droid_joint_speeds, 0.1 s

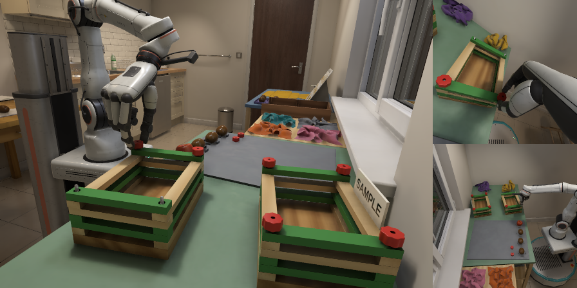R joints 29 -12 119 -62 81 67, 369 -311 131, 0 -1 -100, -26 -97 1, 13, tips 21 44 176, 22 92 178, 9 63 99, -14 59 88, -31 58 79. Torso joints 348. Base. Camera 689 -908 347, -18 93 -32, 98 20 4

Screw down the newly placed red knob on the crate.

[0.00, 0.00, 0.00, 0.00, 0.00, 0.00, 0.90, -0.066, 0.012, 0.006, 0.059, -0.009, 0.008, 0.000, 0.000, 0.000, 0.000, 0.000, 0.000, 0.000, 0.000, 0.000, 0.000, 0.000, 0.000, 0.00]
